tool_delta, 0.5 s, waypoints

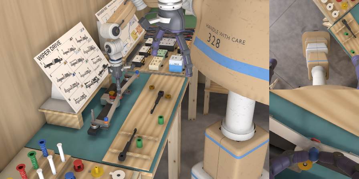R -132 812 1266, 0 100 0, 9 0 -100, 13, tips 0 -16 129, 0 13 130. L 69 389 738, 0 100 0, -54 0 84, 126, tips 0 75 146, 0 -74 147. Base. Camera 915, -4 54 84, 100 7 0

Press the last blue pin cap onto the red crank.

R500500510500500500488t500506497i500490495 L500500500500500500500 B500500500
